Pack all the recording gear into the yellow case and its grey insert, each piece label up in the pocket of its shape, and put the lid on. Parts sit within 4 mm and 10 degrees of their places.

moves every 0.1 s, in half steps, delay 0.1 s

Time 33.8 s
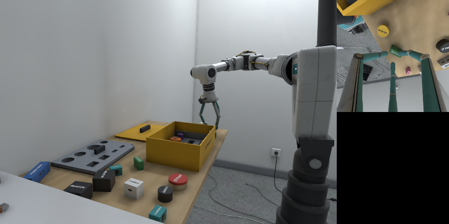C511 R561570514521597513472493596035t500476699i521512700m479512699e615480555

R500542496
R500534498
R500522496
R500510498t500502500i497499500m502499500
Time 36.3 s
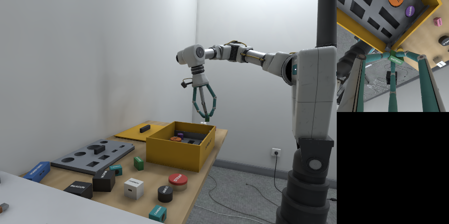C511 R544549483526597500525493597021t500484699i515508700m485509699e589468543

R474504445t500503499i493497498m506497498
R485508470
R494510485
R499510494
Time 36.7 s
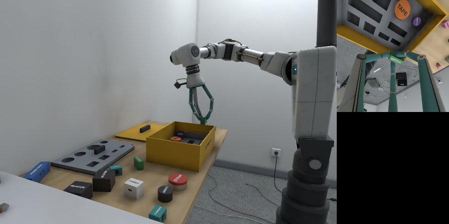C511 R538550472525597497538493592021t500483699i515508700m485509699e581467538

R500508496
R500506498
R502502498500502500500
hold
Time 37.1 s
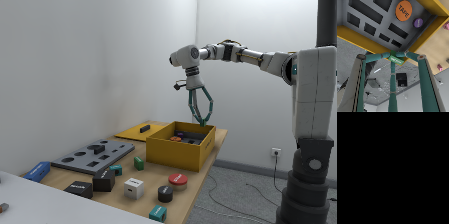C511 R537551471525597497538494592021t500483699i515508700m485509699e580468538

hold
hold
R500506496500500502500
R500520498502500504500
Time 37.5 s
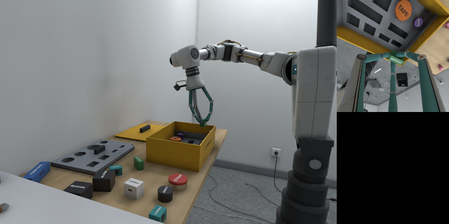C511 R538552471525597496539494592021t500483699i515508700m485509699e580468538

R500544498501500506500
R500566498501500506500
R502580498
R502580498500500504500e495536506
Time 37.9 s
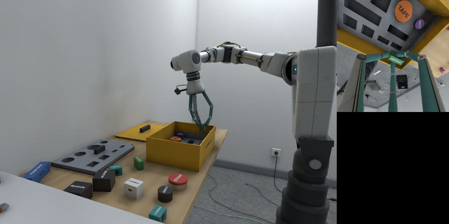C511 R537558471522597497539494592021t500483699i515508700m485509699e580471539

R502572498
R500560496
R500546496
R500532498
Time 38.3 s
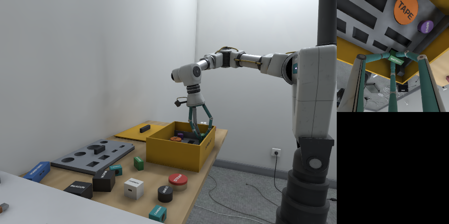C511 R537572471521598497539495592021t500483699i515508700m485509699e578477539

R500516498
R502506498
hold
hold
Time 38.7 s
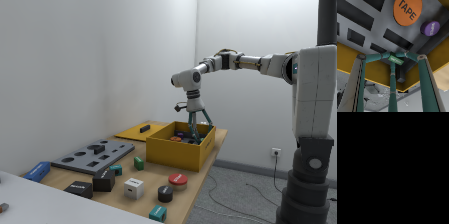C511 R537576472520598496539495592021t500483699i515508700m485509699e577480539

hold
Rt500502500i496499499m503498499
Rt500499500i500499500m500500501
Ri501500500m499501500
Rt500498500i502501500m499501500
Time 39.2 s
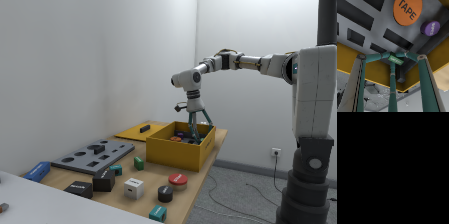C511 R537576472520598496539495592022t500483700i515508700m484509700e578480539

R500500498t500498500i502502500m499501499
Rt500497500i503502500m498501500
Rt500498500i503502500
hold
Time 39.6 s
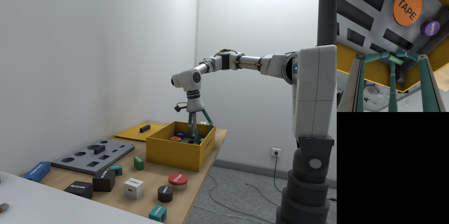C511 R537577472520598496539495592026t500480699i516509699m482510699e578480539

R500494496i503502501m500500499
R500486496i503502501
R500462496i503502501
R500430498i501500500m500500501
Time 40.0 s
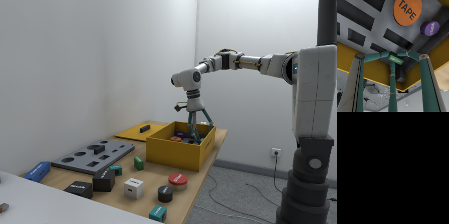C511 R537575471520598496539495592030t500479699i519511700m482511699e578480539

R502404502i499500500
R503392508500498500500e527450507
R507406531498490500500e542458517
R513434562494478499500t500499500
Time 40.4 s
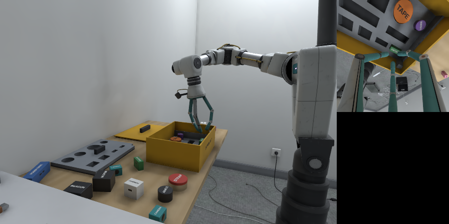C511 R537560473520598497538496592030t500479699i519511700m482511700e581473540

R522462597488466499500t500494500i504502500m495503500
R527484624484454498500t500489500i509505500m490505500
R529498642482444500500m491505500
R530506646480438500500e603538548
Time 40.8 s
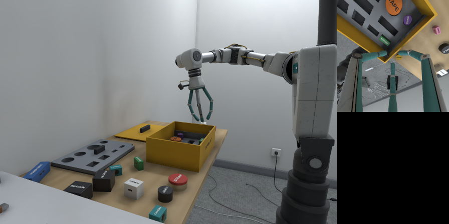C511 R541553490521598493517503598045t500470699i525514700m475514700e594472547

R530514646480436502500e593534536
R530524646480436502500e585534529
R530530648479436504500e574532522
R530534648479436504500
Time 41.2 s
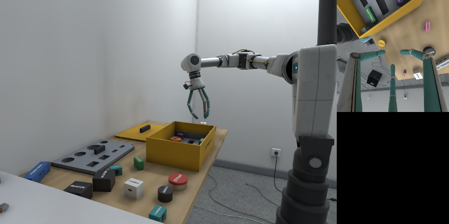C511 R546556516523597489480516597051t500468699i528516700m472516700e611479554

R530532648479438506500
R531532642481442506500
R528530632483452504500
R524526615490466503500
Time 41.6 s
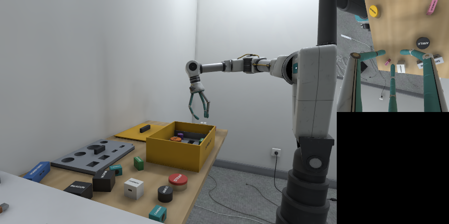C511 R551563542525596485447527580051t500468699i528516700m472516700e622484557

R519520587494478503500
R514516556
R507510529
R503506510502498500500
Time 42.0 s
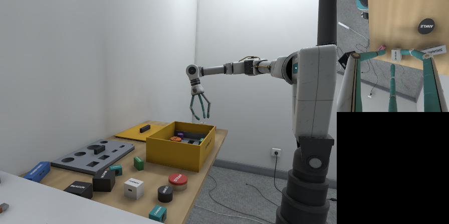C511 R555567557525595483436529571051t500468699i528516700m472516700e625487557

R500504500
hold
hold
hold
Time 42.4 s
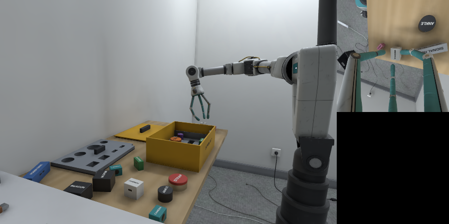C511 R555568558525595484436529571051t500468699i528516700m472516700e624488557

R500504498
R500514498
R500530498e496504500
R500540496
R500540496
